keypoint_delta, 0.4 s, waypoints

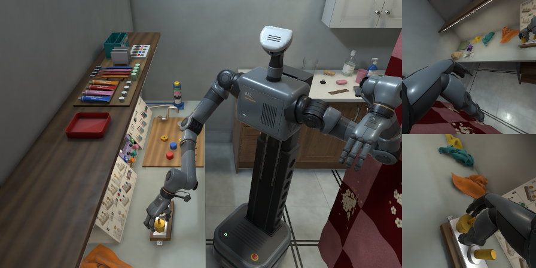R -176 1073 800, 0 100 -1, -79 0 -61, 57, tips 16 10 123, 27 83 125, 6 84 124, -13 40 66. L 486 613 724, 0 100 0, 69 0 72, 96, tips 17 13 122, 29 -106 123, 6 -107 125, -18 -107 121. Base. Camera 1158, 0 60 80, 100 0 0

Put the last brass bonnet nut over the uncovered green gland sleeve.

R500457505503500503496500497t500500500i500500500m500501500r500500500 L500500500
